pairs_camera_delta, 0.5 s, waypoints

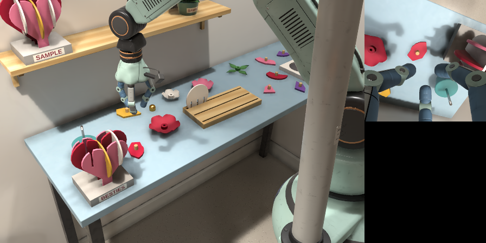R -136 -47 1040, -1 81 59, -88 27 -39, 30, tips 0 -23 147, 20 12 147, -20 12 147. Base. Camera 1545, 1 -81 -59

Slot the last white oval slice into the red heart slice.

position x=+72 y=-63 z=+86 rotation rx=-0.2 ry=+27.8 rz=+19.7 thumb thumb_x=+0 thumb_y=+0 thumb_z=+0 index index_x=+1 index_y=+0 index_z=+1 middle middle_x=+0 middle_y=+0 middle_z=+0 | base forward=+0 left=+0 turn_left=+0.0
